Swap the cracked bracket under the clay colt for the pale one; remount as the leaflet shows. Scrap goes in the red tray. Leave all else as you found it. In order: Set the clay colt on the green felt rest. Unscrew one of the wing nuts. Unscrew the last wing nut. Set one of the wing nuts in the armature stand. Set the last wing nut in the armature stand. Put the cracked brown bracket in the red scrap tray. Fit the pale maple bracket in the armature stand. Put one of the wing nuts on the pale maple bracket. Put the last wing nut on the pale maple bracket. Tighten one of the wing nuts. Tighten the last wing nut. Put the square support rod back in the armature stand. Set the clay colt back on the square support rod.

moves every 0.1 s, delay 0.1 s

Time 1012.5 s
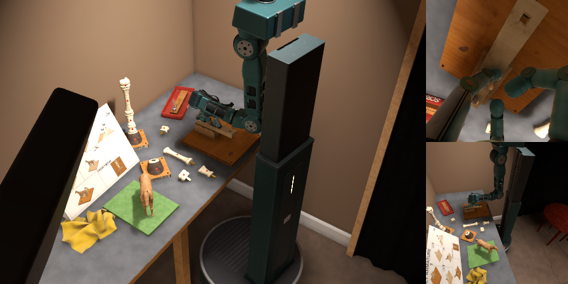C540 R499829688514597520445525421010t500499653i517510612m483510613e541782633

R489500512
R493500513
R496500511
Rt500497502
Rt500495503
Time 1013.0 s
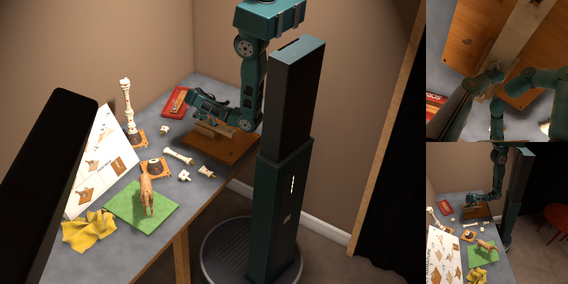C540 R496829692515597519444524421012t500504650i517510612m483510613e535782636

Rt500494503
R496501505t500493504
R497501506t500492504
R497501508
R498501510t500491505
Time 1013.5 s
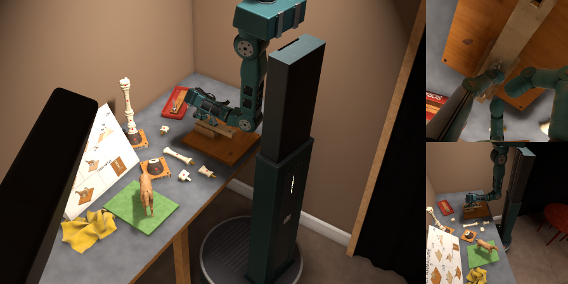C540 R496829692515597519444524421012t500504650i517510612m483510613e535782636

R498501511t500489505
R499501512t500488506
R499501502500500500500
Rt500485508
Rt500484508
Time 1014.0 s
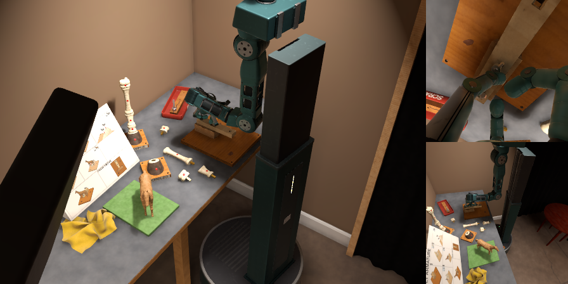C540 R496829692514597519444524421012t500504650i517510612m483510613e535782636

Rt500484507
Rt500483508
Rt500483508
R501501505t500483508
R502493504t500483508
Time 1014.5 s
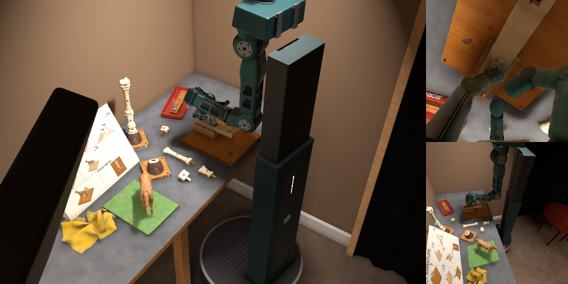C540 R495829692515597519444524421011t500503651i517510612m483510613e535782636

R504485503t500482508
R516487504
R526497506501499500500
R523508505
R514516503t500491504
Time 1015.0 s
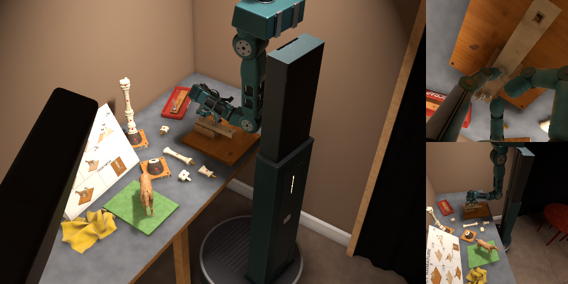C540 R501825693514597520445524420011t500498653i517510612m483510613e538782634

R508517501499500499500
R507516500t500487507
Rt500499501
Rt500509496
Rt500510495
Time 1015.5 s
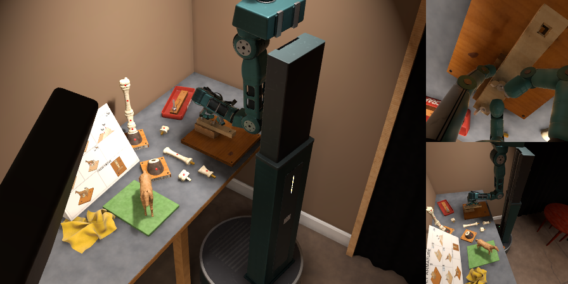C540 R503830694514597519445524420016t500491657i517510612m483510613e541782632

hold
R500499499t500503498
R499499500
hold
hold
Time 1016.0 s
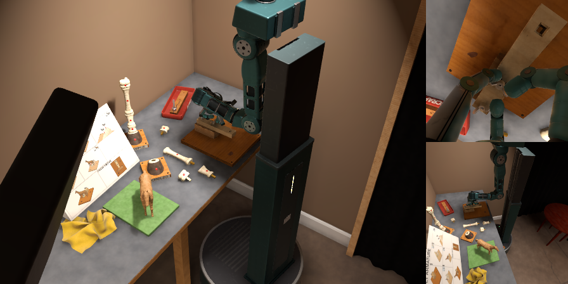C540 R503829694514597519445524420010t500500652i517510612m483510613e541782632

R500500499
hold
R500500499
R499500497
R498500496
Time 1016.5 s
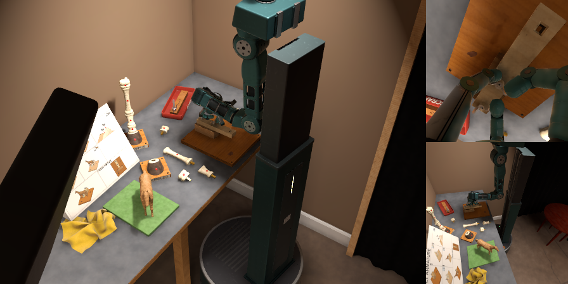C540 R503829693514597520445524420010t500500652i517510612m483510613e541782632

R498500495
R498500495
R498500495
R497500496
R496500497
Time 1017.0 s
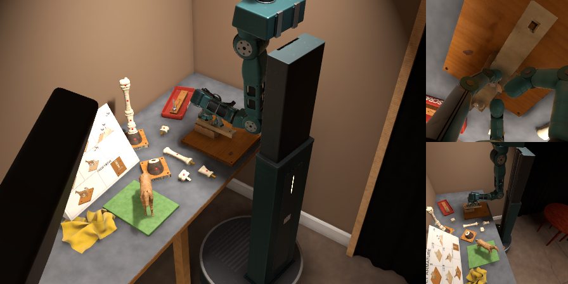C540 R502829691514597520445524420010t500500652i517510612m483510613e541782633

R496500498
R495500498
R495500498
R494500499
R494500500
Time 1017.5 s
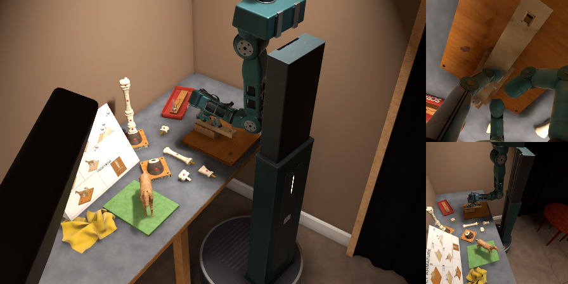C540 R500829689514597520445524420010t500500652i517510612m483510613e540782634

R494500501
R494500502
R493500503t500500501
R499500500500500500500
hold
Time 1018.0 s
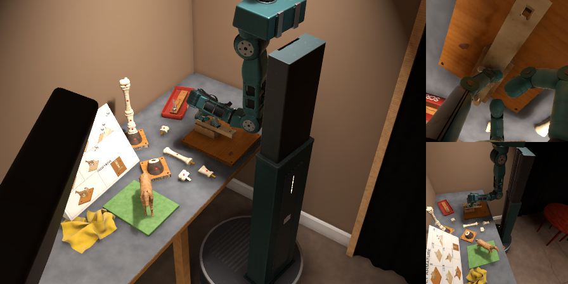C540 R498829689515597519445524420010t500501652i517510612m483510613e538782635

hold
hold
hold
Rt500499500
R500498499
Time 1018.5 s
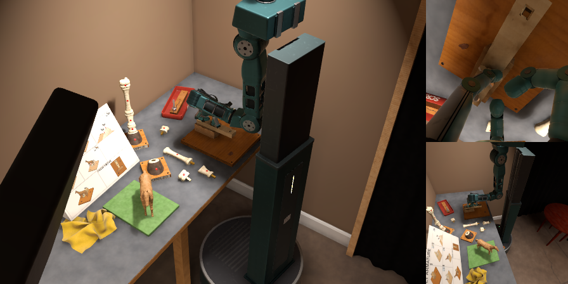C540 R498829689515597519445524420010t500500653i517510612m483510613e539782634

R501490498
R500484502
R491486512501499501500
R482492522
R476500527
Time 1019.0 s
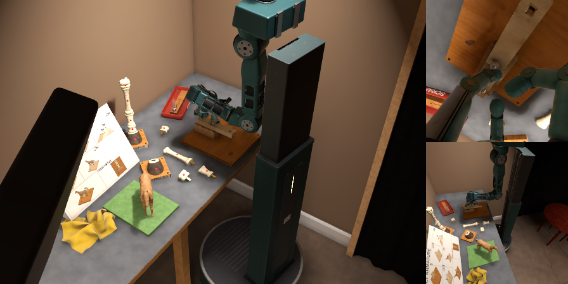C540 R496824692513597520445524420010t500500653i517510612m483510613e537782635

R478508524
R487514514
R496515504
R500509500
R501503499
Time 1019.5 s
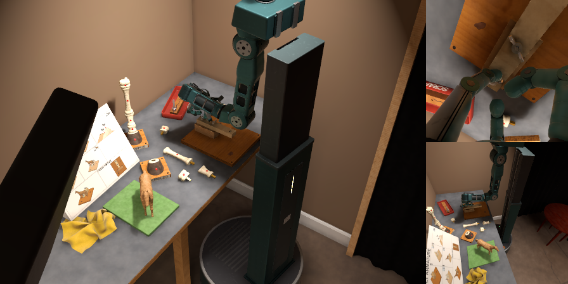C540 R489829700514597520445524420010t500500653i517510612m483510613e528782640

hold
hold
hold
hold
R501500501
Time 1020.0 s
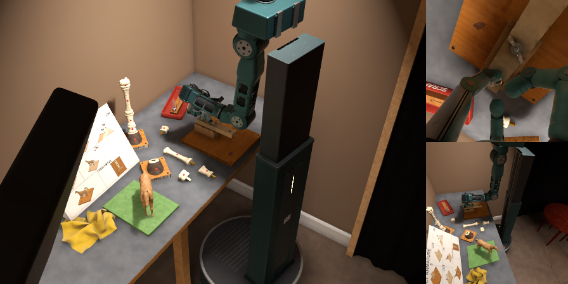C540 R489829700514597520445524420010t500500653i517510612m483510613e528782640

hold
R500501501
hold
hold
hold
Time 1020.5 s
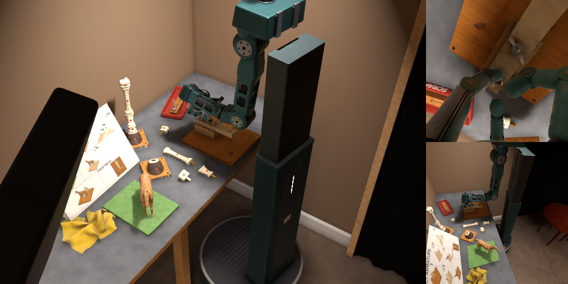C540 R489830700514597520445524420010t500500653i517510612m483510613e528782640

R499499499
R498499498
R496499497
R496499497
R496500497
R495500497t500502499
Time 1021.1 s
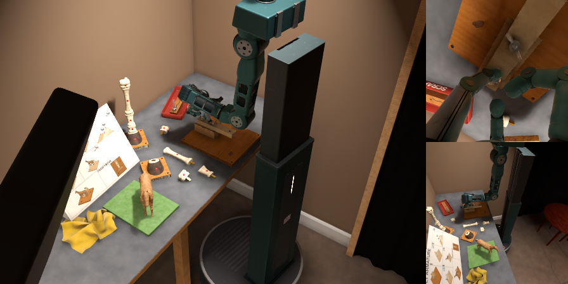C540 R488829699514597520445525420011t500498654i517510612m483510613e527782640

R494500497t500504498
R493500498
R492500499t500507496
R500500500t500508496
R501500500t500509495
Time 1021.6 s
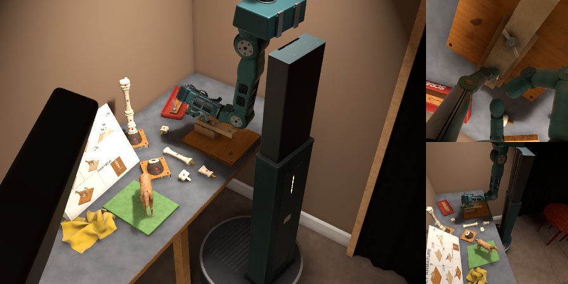C540 R487829698514597520445525420013t500494655i517510612m483510613e526782641

Rt500510495
hold
Rt500509496
Rt500509495
R498495499
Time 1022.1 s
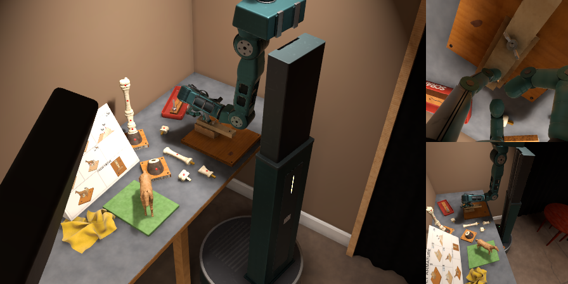C540 R488829698514597520445525420011t500499653i517510612m483510613e527782640

R500484499
R510481498
R528489495500501501500
R537504494t500497502
R525515496t500494503
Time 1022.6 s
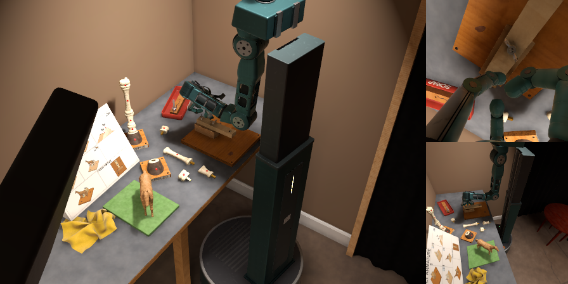C540 R492824697513597520445524420014t500507649i517510612m483510613e531782638

R509517498t500494503
R501511500
hold
hold
hold
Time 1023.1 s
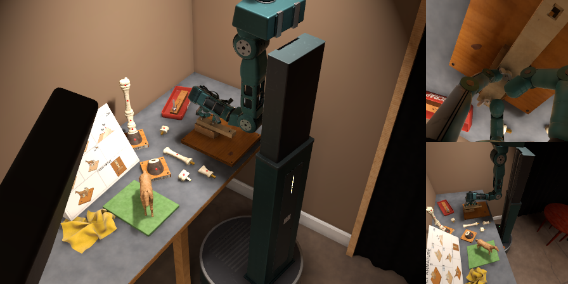C540 R499829696513597520444524421010t500500652i517510612m483510613e537782635

hold
hold
hold
Rt500500501
hold
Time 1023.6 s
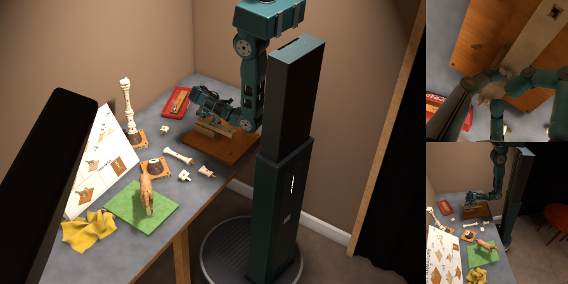C540 R499829696513597520444524421010t500500652i517510612m483510613e537782635

hold
R502499499
R503499498t500500499
R504500497
R504500497
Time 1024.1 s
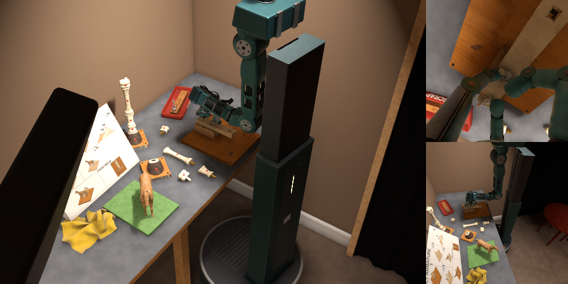C540 R500829696513597520444524421010t500499653i517510612m483510613e537782634

R504500496t500501499
R505500495
R505500494t500502499
R505500494
R503500494t500503499
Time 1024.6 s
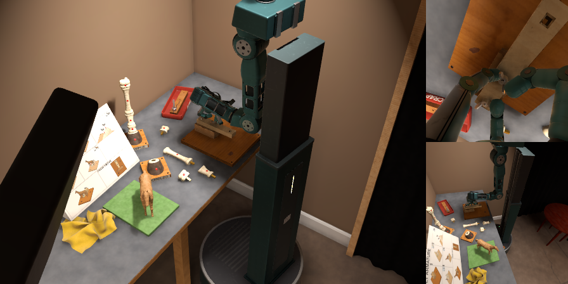C540 R501829694513597520444524421011t500498653i517510612m483510613e539782633

R502500494
R501500494t500504499
R500500493
R499500493t500504498
R498500494
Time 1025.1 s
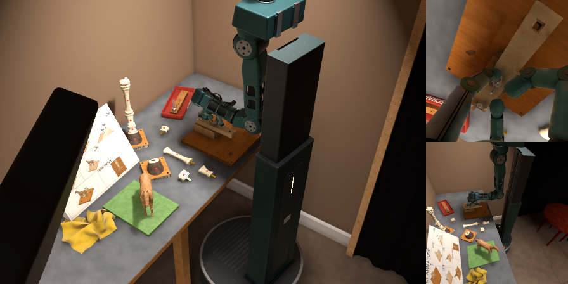C540 R502829692513597520444524421011t500498654i517510612m483510613e541782632

R497500494t500505497
R496500495
R496500495t500505497
R495500496
R495500496
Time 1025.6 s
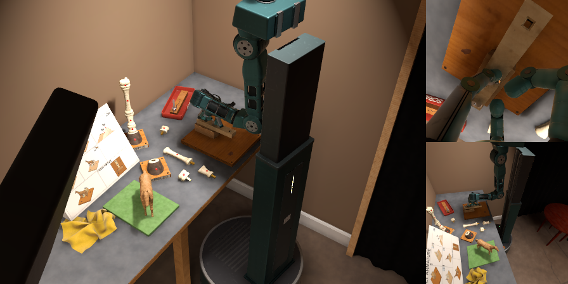C540 R501829689513597520444524421010t500500653i517510612m483510613e542782633

R495500498
R494499498
R494499499
R494500500
R494500501t500501499
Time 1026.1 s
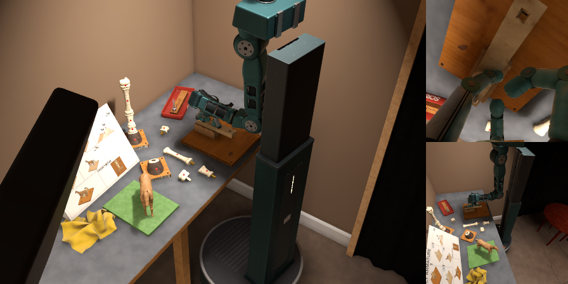C540 R499829688513597520444524421011t500502651i517510612m483510613e541782634

R494500501
R494500501t500499500
R494500502
R494500503t500499501
R495500504t500499501
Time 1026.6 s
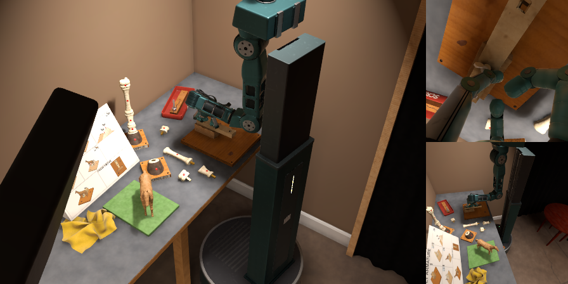C540 R496829688513597520444524421011t500502651i517510612m483510613e538782635

R496500505
R497500505
Rt500498501
R499501502
Rt500497502
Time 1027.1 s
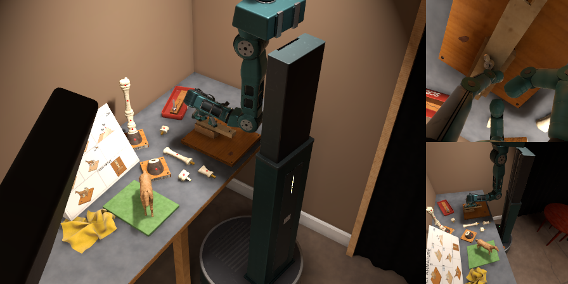C540 R495829690513597520444524421011t500502651i517510612m483510613e536782636

hold
R500497501t500496502
R501489499
R505480502
R511474508t500501500
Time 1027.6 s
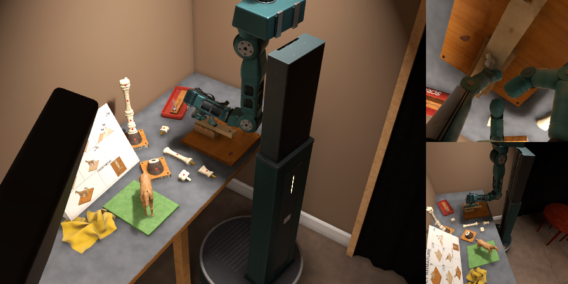C540 R494827690513597520444524421010t500499653i517510612m483510613e536782636

R516483514
R516506515
R512523512t500501499
R506525506
R501517502
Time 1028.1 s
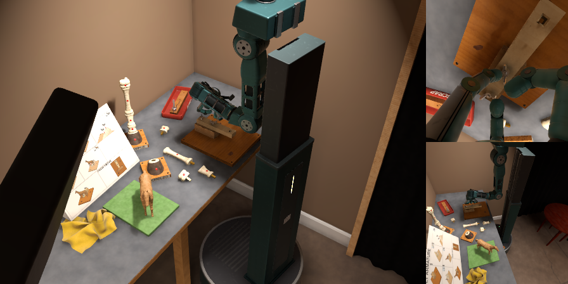C540 R501825695513597520444524420010t500500653i517510612m483510613e538782634

R500508500
hold
hold
R500500500
hold
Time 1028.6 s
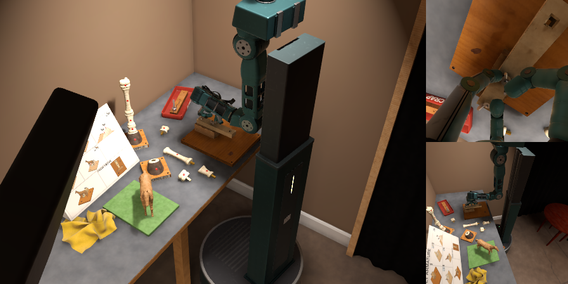C540 R501829696513597520444524421010t500500652i517510612m483510613e538782634

hold
R499500500
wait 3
R500500499
R501500497
R503500496
R503500495
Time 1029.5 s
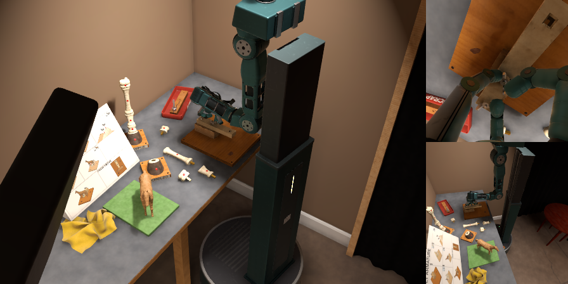C540 R501830695513597520444524421010t500500652i517510612m483510613e539782634

R502500495
R502500495499500499500
R502500494
R501500493
R500500493
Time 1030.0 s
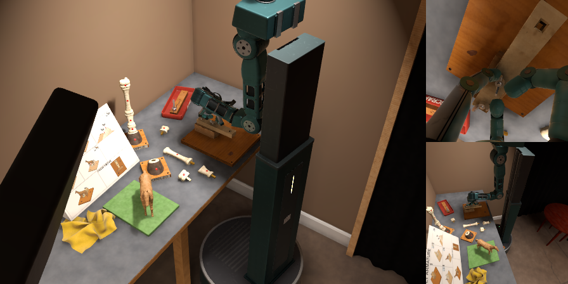C540 R502829693514597520444524420011t500498653i517510612m483510613e540782633

R499500494t500503499
R498500494t500504498
R497500495
R496500495t500505497
R495500496t500506497
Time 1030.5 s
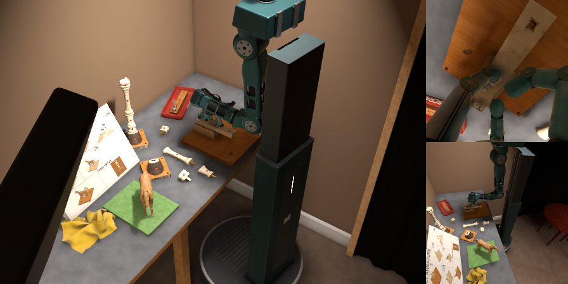C540 R501829690514597520444524420011t500498654i517510612m483510613e541782633

R496500496
Rt500506497
hold
hold
R498499500
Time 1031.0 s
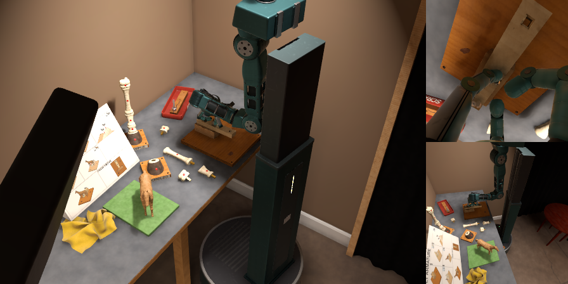C540 R501830689514597520444524420010t500500653i517510612m483510613e541782633

R496499499
R495499498
R494499498
R494499499
R494500500
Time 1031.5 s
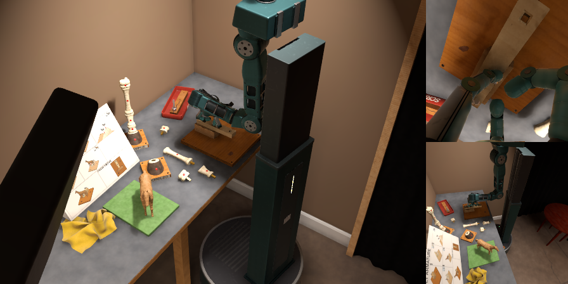C540 R499829689514597519444524420010t500501652i517510612m483510613e540782634

R494500500
R495500500t500502499
R495500501t500501499
hold
hold
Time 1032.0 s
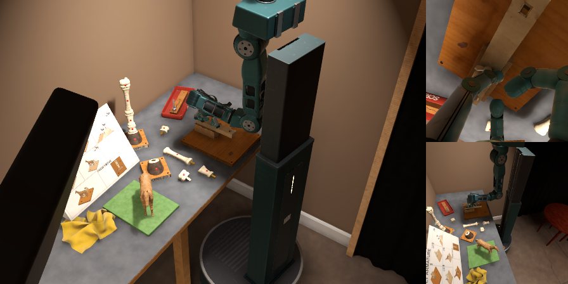C540 R497829688514597519444524420011t500502651i517510612m483510613e539782635

Rt500499500
hold
R498500501t500499501
R496500502
R494499503501499501500t500499501
R493499504
R494500504
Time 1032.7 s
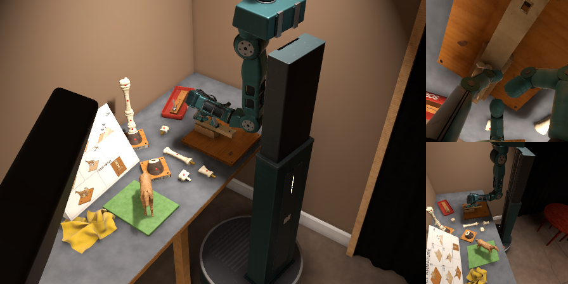C540 R496829689514597520445524420010t500500652i517510612m483510613e538782635

R494500505500500500500
R495500506
R495500507
R496501507
R498501507t500497501
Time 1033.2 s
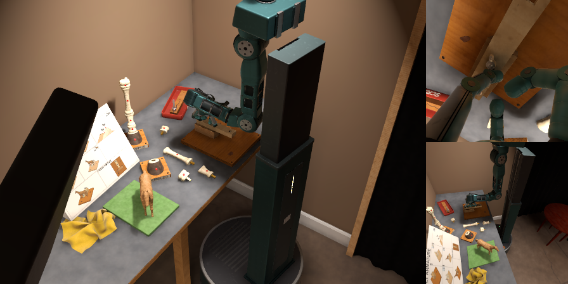C540 R494829691514597520445524420011t500502651i517510612m483510613e536782636

R500501507t500496502
R501500507
R502501506t500495503
R502501506
R503501506t500495503
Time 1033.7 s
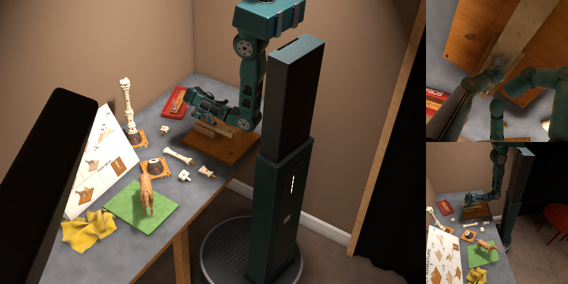C540 R494829694513597520445524420011t500502651i517510612m483510613e534782637

R504501506
R504500505t500495502
R504500504
R505500503
R506501502
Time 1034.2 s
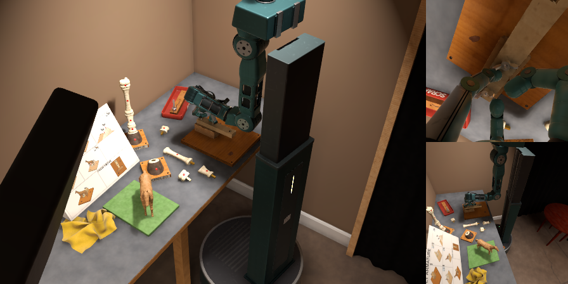C540 R495829696513597520445524420010t500499653i517510612m483510613e534782637

R506500502
R506500501t500499501
R506500500
R506500500
R506500499t500501500
